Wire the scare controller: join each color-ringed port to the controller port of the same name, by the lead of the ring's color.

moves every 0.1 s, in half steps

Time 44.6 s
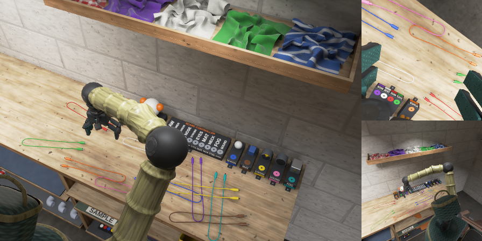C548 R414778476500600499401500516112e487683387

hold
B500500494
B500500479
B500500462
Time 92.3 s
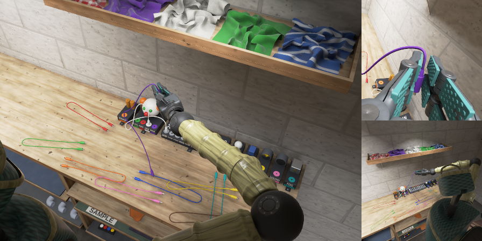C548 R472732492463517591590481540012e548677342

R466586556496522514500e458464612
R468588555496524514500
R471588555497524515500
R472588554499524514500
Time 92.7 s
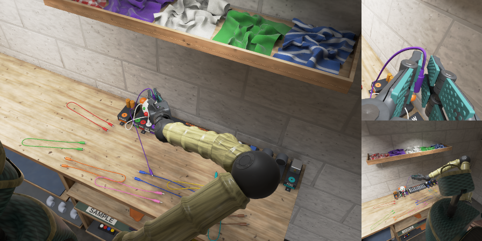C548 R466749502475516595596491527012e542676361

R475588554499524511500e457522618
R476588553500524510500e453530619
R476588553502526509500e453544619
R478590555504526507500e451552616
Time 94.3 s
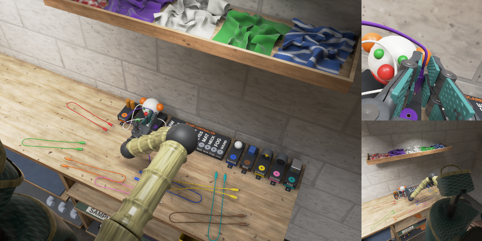C548 R458826541543500590590501457012e497736436

R497528487
R496510493
hold
R500500500
hold
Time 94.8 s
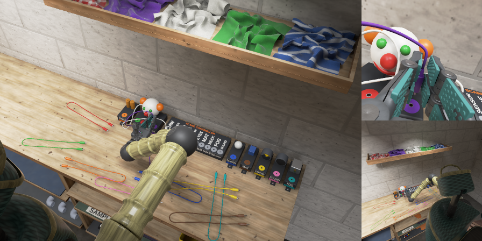C548 R458828540543500590590501457012e497739436

hold
hold
R502500499
hold
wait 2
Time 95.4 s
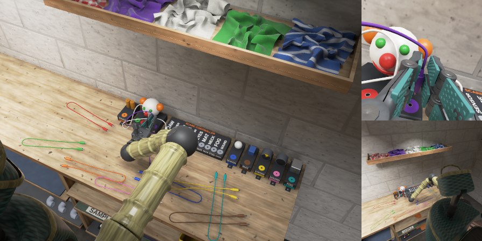C548 R458828539543500590590501457012e497739436

R501508502
R503520503
R504530505
R504530505
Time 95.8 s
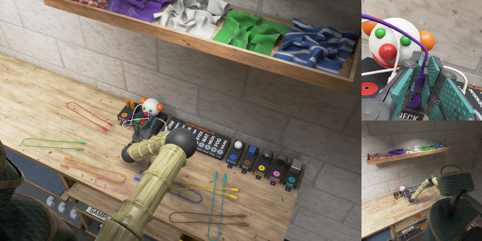C548 R459833540543500590590501457012e496742436

R501524502
R497518500
R497518500
hold
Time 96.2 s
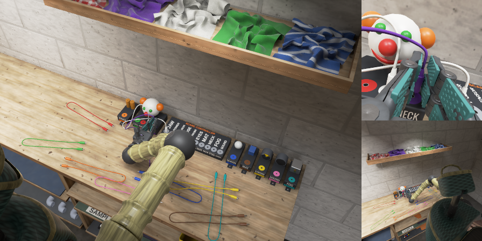C548 R459834540543498590590500457012e495745437

hold
hold
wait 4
R498512501
R498504501
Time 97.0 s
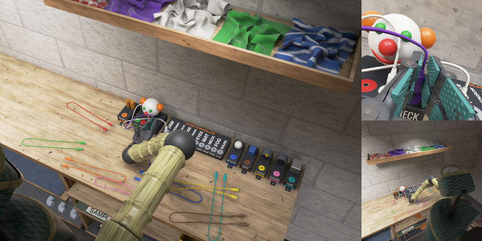C548 R459834541543499590590500457012e495745437

R498488501
R497474500e503470500
R499468498
R499478498
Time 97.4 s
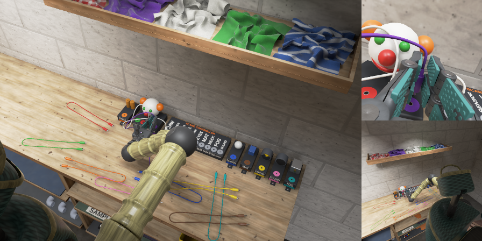C548 R459829540543500590590500457012e496740436

R500490500
hold
R500500500
hold
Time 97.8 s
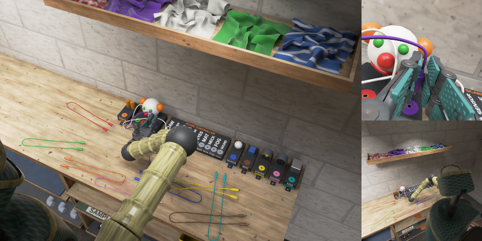C548 R459829541543500590590501457012e496739436

hold
R500508500
R497518500
R497524500
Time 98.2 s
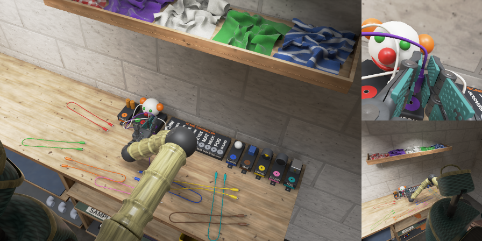C548 R459832540543500590590500457012e496742436

R499526498
R499522498
R499518498
hold
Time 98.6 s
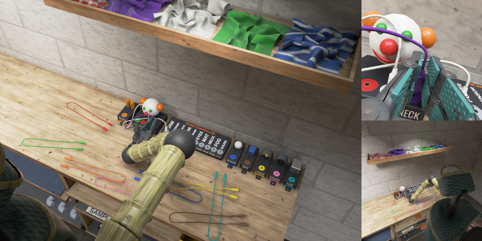C548 R459834540543499590590501457012e495744437

hold
R498516501
R498518501
hold
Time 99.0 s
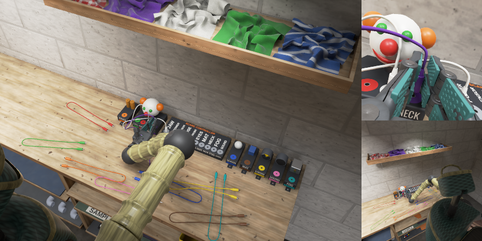C548 R459834540543498590590500457012e495745437

hold
R500510500
R500502500
R498486501
R497470500
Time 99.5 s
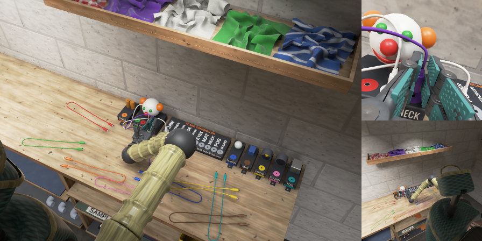C548 R459833540543500590590500457012e496743436

R499466498
R500476500
R501490502
hold
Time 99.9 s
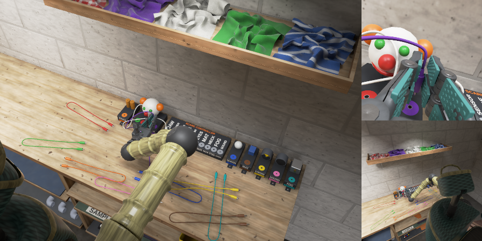C548 R459828540543501590590500457012e497739436

hold
hold
R499508498
R499518498
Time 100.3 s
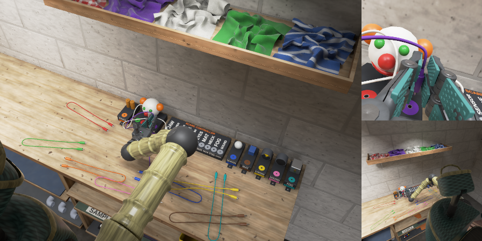C548 R459829540543500590590501457012e497740436

R500528497
R500530497
R499524498
R499516498e491510505
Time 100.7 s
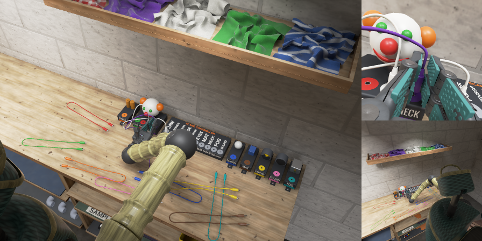C548 R458834540542500591591501458012e496744436

R503512500
hold
hold
R503514500
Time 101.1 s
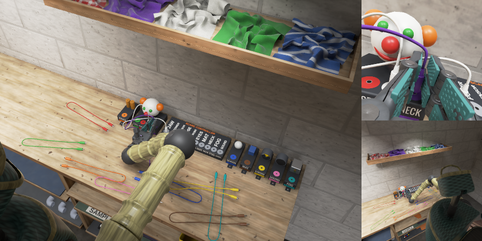C548 R458835540542500591591501458012e495745437

R503520500
R503526500
R503530500
R503526500
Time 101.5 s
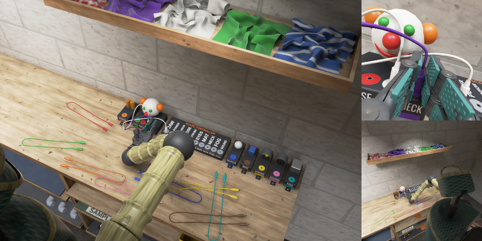C548 R458836540543498590591501458012e494747437

hold
hold
R503516500
R503508500
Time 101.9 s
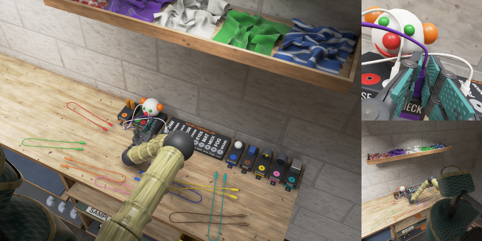C548 R458836540543498590591501457012e494747437

R503502500
R503496500
hold
hold
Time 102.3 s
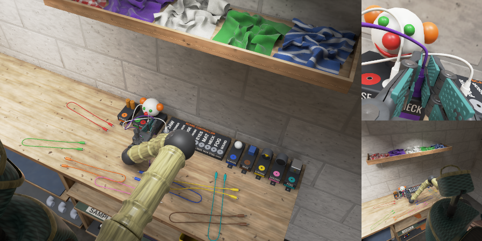C548 R458836540542500591591501458012e495746437

R502494499499502498510
hold
R502496499500500500500
hold
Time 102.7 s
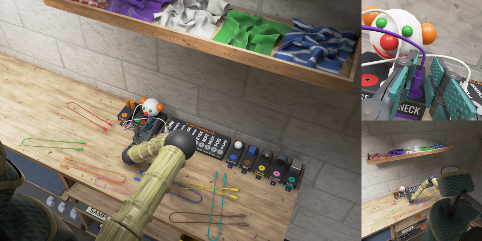C548 R459836540543501590590500457022e495745436

R496500495
R493498488
R486494473
R477488454496500501500
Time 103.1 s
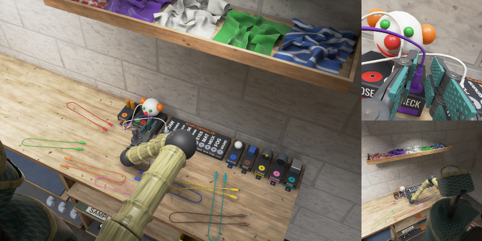C548 R456835535543501590590500457022e496744436

R475476445483498501500
R480458444467496504500e530408480
R484448440457494504500e540388470
R486450436453492505500e545392460
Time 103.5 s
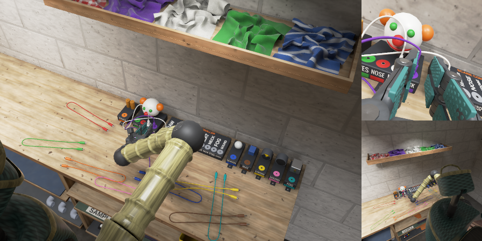C548 R452826522539525589592492462022e502728432

R493462435452492508500e541398456
R498470434452492508500e539406453
R496478433451490507500e533412452
R498482432450488508500
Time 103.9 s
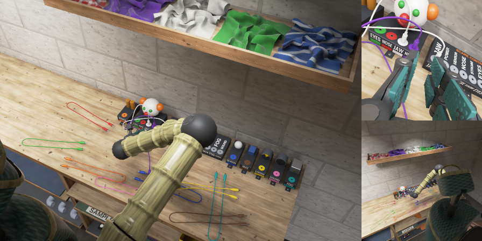C548 R451820507531557576595485473022e510708422

R501488432450488508503
R503494435451488507500
R505502434452488508500
R505506434452486508500
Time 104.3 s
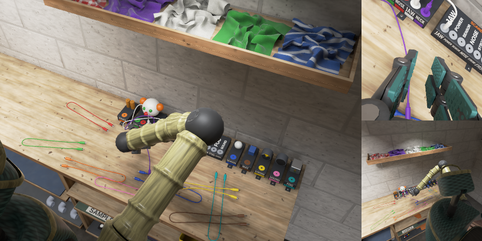C548 R452820492521581554598483488025e514692413

R506508435452486508500
R507514440452484511500
R505522444453482513500e510488484
R506530448455482511500e519512492
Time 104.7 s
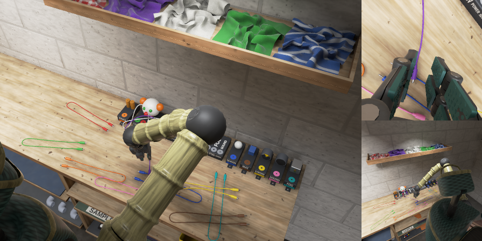C548 R454823479509596525599489506025e515685408

R507534458459482510500
R504534473465482511500
R500530484474486509500
R501522492482490507500
